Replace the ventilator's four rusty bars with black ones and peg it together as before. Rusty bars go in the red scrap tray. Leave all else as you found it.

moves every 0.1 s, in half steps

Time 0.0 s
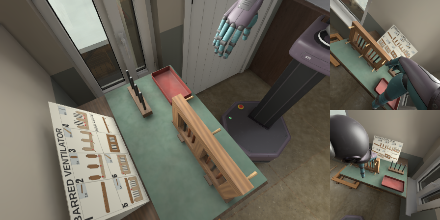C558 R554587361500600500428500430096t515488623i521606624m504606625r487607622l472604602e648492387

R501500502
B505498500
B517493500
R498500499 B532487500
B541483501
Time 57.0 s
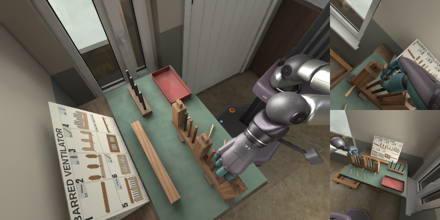C558 R542628272492600496423491437002t516540624i521555623m504559622r490540566l479539560e651595300

R501462504
R501460504
R499470502
hold
hold
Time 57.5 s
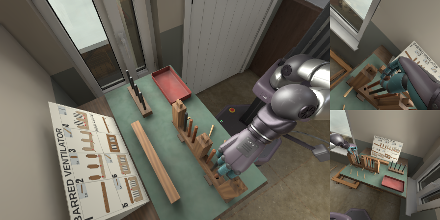C558 R542622272492600496423491437002t516540624i521555623m504559622r490540566l479539560e651592301

hold
hold
R533494521498510499500e536512502
R562492542498520499500e571520506
R576490567498526499500e587520512
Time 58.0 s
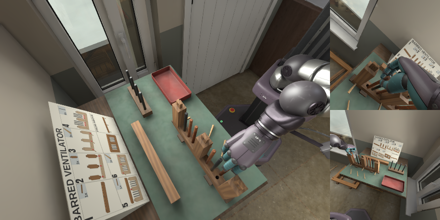C558 R548622276493600495419491442002t516540624i521555623m504559622r490540566l479539559e655593301

R563490586498526499500e573514514
R520494605499520498500
R480496616
R449498624e453456510
R436500623e434452509
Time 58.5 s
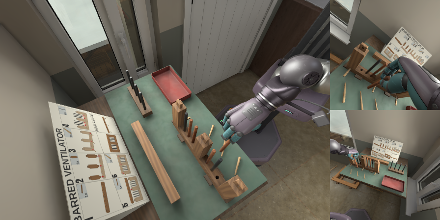C558 R548621298493600495413491451002t516540624i521555623m504559622r490540566l479539559e661590304

R434500622e424450512
R434500622e417448516
R434498624e413448522
R434498622e408450527
R434498622e403452533
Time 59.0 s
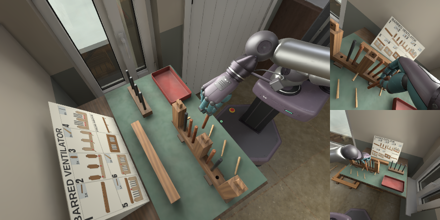C558 R534621322493600496413492451002t516540624i521555623m504559622r490540566l479539559e643579308

R434498622e401454538
R434500622e398458545
R434500622e396464549
R434498622e395470554
R434498622e394476558
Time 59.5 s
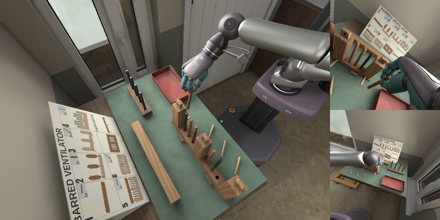C558 R520621347493600496413492451002t516540624i521555623m504559622r490540566l479539559e621571317

R434498622e395482562
R434498622e395490567
R434498622e396498570
R436498621e396504572
R436500621e398512578
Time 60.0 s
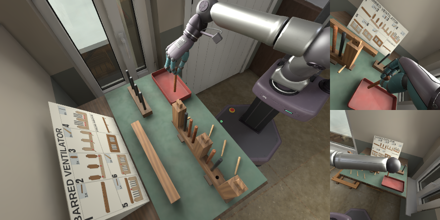C558 R506622372493600496413492451002t516540624i521555623m504559622r490540566l479539559e599569331

R436500621e401518581
R435500619e405524587
R435500619e408530592
R436500621e412534599
R438504616e421538600
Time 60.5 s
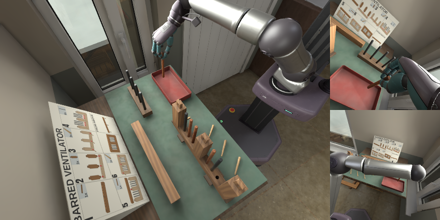C558 R491622397494600496413492451002t516540624i521555623m504559622r490540566l479539559e578574350

R454524591499500502500e440536578
R471546558e458534548
R487564527
R497568505503500503500
R507554475512500507500
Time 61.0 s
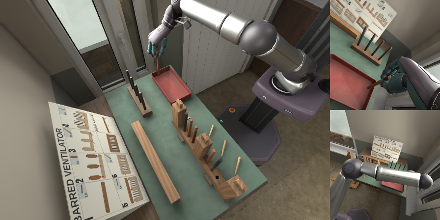C558 R486633407492600496413491451002t516540624i521555623m504559622r490540566l479539559e569581360

R518534442525500514500e537494406
R532524418534500517500e563488373
R544530410539502518500e578492362
R549544413539502518500e586502366
R551558418539502518500e586514375
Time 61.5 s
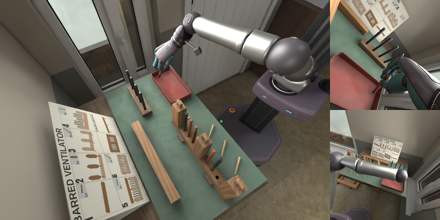C558 R492640391480596519414493449002t516540624i521555623m504559622r490540566l479539559e581579337

R547570426541500517500e581528384
R541578434541500517500e573544393
R534586446539502518500e562560400
R529592456536502516500i500495498e550576408
R522588468534502515500
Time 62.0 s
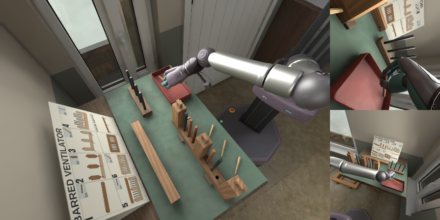C558 R499657379469584545415496448002t516540624i521555623m504559621r490540566l479539559e595589314

R517578480529502512500
R510550491519502509500
R506526498
R502508501m500497499
hold
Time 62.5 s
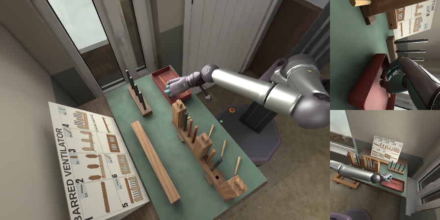C558 R500665378465576554414497449002t515540624i522554623m503559621r490540566l479539559e599601306

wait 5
R502500499
hold
hold
hold
R501498502t500507498i500497499m500498500
R501496502t500503500i500499500m500499500
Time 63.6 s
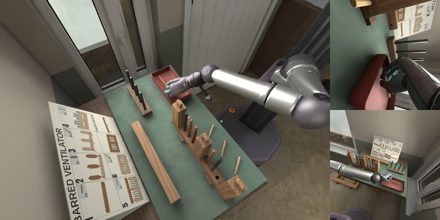C558 R500665378465577554414497449002t515539624i522554623m503559621r490540566l479539559e599601305

Rt500499500i500501500m500501500
Rt500497500i500503500m500503500
Rt500495499i500505500m500505500
Rt500489499i501509501m500510502
Rt499489499i501510501m502513504
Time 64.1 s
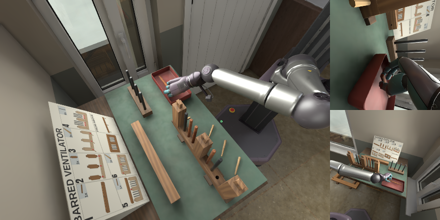C558 R501665378465577554414497449013t516533624i522561624m503562621r490540566l479539559e599600306

Rt499492500i501507501m502515505
R499496498t500498501i501502501m505513504
R500462494t500501501i501499501m505511503
R500422487
R495390483491502498500i500499500
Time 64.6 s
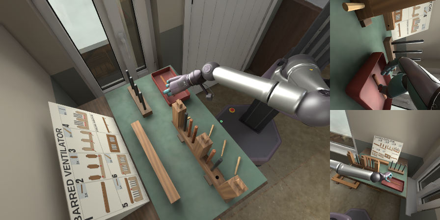C558 R500660377465577554414497449031t515527625i524566626m508579627r490540566l479539559e601596306

R489380484480506495500m499494499e528412540
R478384482469510493500m498488499e509424545
R467390480462512490500m498487499e493440546
R463394480459514489500m499492499e481454547
R458396479457514490500m499496499e472464546
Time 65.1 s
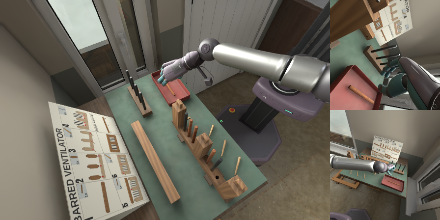C558 R496637372472588539411491455024t515527625i524566625m507567626r490540566l479539559e603581315

R452408472457514488500e461476545
R441422463457512488500e449488546
R425450449458508485500e433504547
R410474435462504484500e419520549
R399492427464502484500e408534550
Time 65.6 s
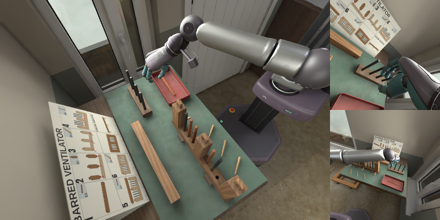C558 R482623362484598513407489465023t515527625i524566625m506566625r490540566l479539559e592579325

R399502426466500483500e408540554
R428506446476500488500
R460504470486500494500
hold
hold
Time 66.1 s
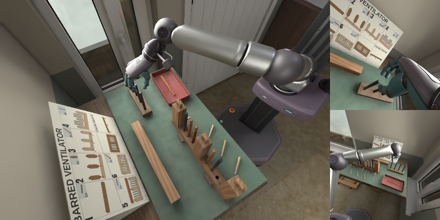C558 R469623351492600497406492467023t515527625i524566625m506566625r490540566l479539559e579585332

hold
R502500501
R502510501
R502532499
R502556499
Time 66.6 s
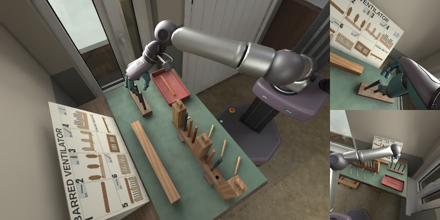C558 R469626351492600497406491467023t515527625i524566625m506566625r490540566l479539559e579585332

R502570499
R502562499e496522487
R502540499
hold
hold
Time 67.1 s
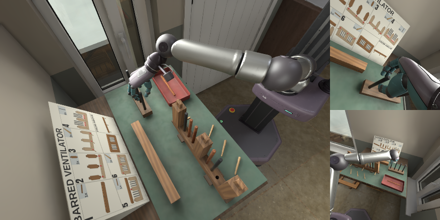C558 R469636350492600497406491467023t515527625i524566625m506566625r490540566l479539559e579588330

hold
Rt501505500i498498500m499497501
Rt500507500i498495499m499495498
Rt500507499m499495498
Rt501508499i500495499m499495498
Rt501508499i500495499m499495498
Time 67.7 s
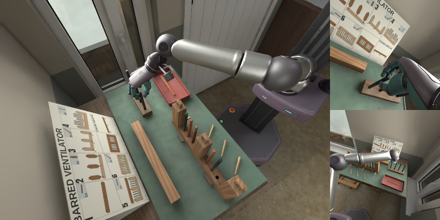C558 R469636350492600497406491467010t515535624i522561625m505560624r490540566l479539559e579588330

Rt501507499i500495499m499495498
Rt501509498i499495498m500495497
Rt501510497i499495498m500495497
Rt500511497
hold
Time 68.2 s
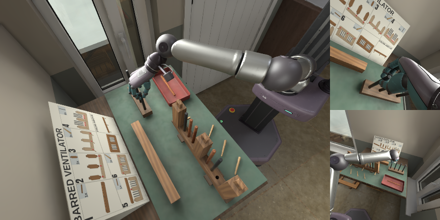C558 R469636350492600497406491467003t516540624i521558624m504557622r490540566l479539559e579588330

hold
R502494501
R502488501
R502472501
R502454501
R502442501
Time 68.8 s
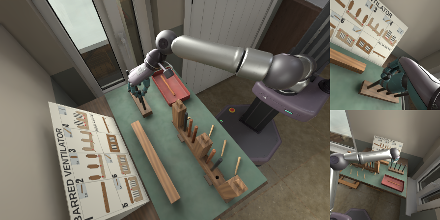C558 R469632350492600497406491467003t516540624i521558624m503558622r490540566l479539559e579587331

R502440501
R502456499
hold
hold
hold
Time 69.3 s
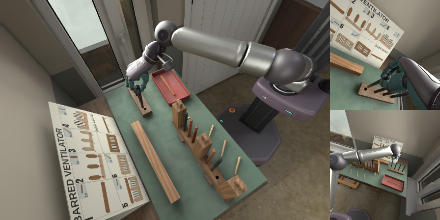C558 R469625350492600497406491467003t516540624i521558624m503558622r490540566l479539559e580584332

hold
R522478477500498500500e518496482
R542462450500496500500e538486468
R562460419500492500500e559480453
R569474402499490498500e570480448
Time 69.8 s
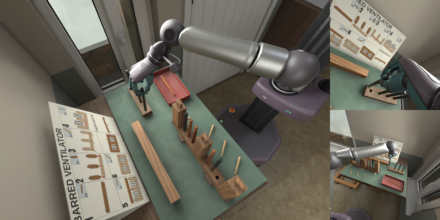C558 R475620341492600497407491465003t516540624i521558624m503558622r490540566l479539559e585583328

R572488391499488498500e574484447
R572494389501488498500e575488449
R573496387501486498500e574492453
R574496389501486498500e573494458
R574498389499486498500e570496463
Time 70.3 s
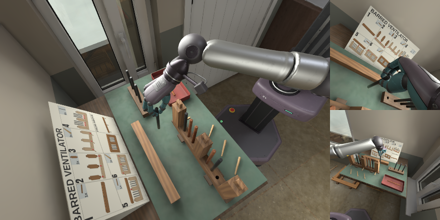C558 R490620318494600497411493456003t516540624i521558624m503558622r490540566l479539559e601580318

R573498387499486498500e569498465
R572498389499486496500e566500470
R572496389499486496500e562504471
R572498389499486496500
R573498387501486498500
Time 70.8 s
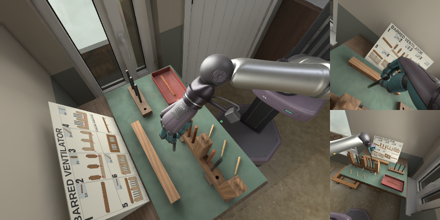C558 R505619294496600496415494447003t516540624i521558624m503558622r490540566l479539559e615580311

R573498387501486498500e556510477
R574496389499486498500e552512478
R574496391499486498500e551514481
R578496398499486498500e552510485
R586498425499488498500e564502490
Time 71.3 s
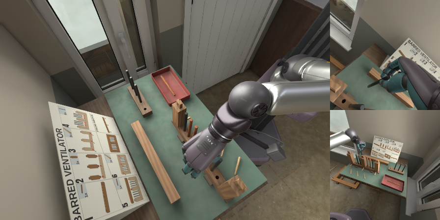C558 R521619271498600496421496439003t516540624i521558624m503558622r490540566l479539559e627582307

R594498458499492498500e577494498
R596500499e588484508
R589502526499498498500e588480516
R575512536e576484517
R558520533e560490514
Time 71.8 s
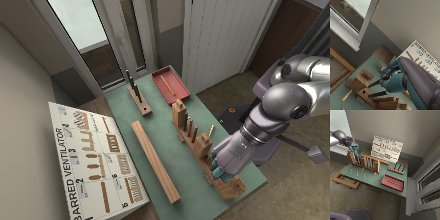C558 R539621271499600495423496437003t516540624i521558624m503558622r490540566l479539559e644579308

R536518523
hold
R504502507
hold
hold
R499506504
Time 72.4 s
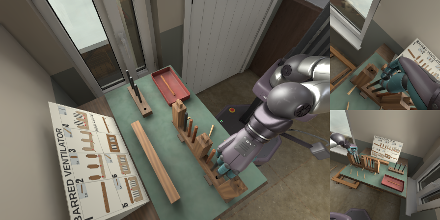C558 R543623273499600496423496437003t516540624i521558624m503558622r490540566l479539559e649578309

R499514504
R499518504
R499518504
R501514502
R501512502
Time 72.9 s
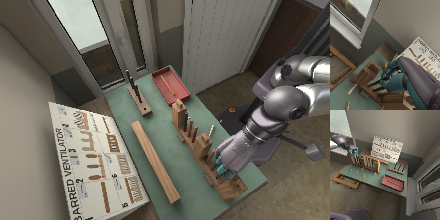C558 R542626273499600496423497437003t516540624i521558624m503558622r490540566l479539559e649579309

R501508502
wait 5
R499498504
hold
hold
R499502504
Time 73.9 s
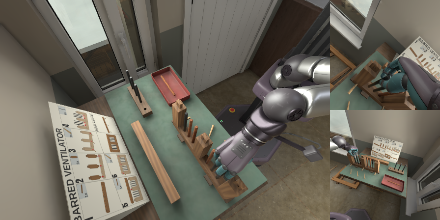C558 R542628273499600496423497437003t516540624i521558624m503558622r490540566l479539559e649579309

R497506503
R497510503
R497510503
hold
R499502502
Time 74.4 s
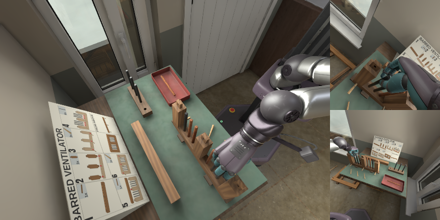C558 R542630273499600496423497437003t516540624i521558624m503558622r490540566l479539559e649579309

hold
hold
hold
Rt500505498i500498499m500498499
Rt500499500i500499500m500499500
R501496502t500498500i500502500m500502500
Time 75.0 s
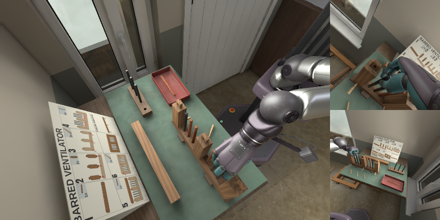C558 R542630273499600496423497437004t516539624i522558624m503558622r490540566l479539559e649579309

Rt500496500i500504500m500504500
Rt500489500i500508501m500509501
Rt499489500i501509501m501510502
Rt499493500i502504501m502505502
Ri502500501m502499502
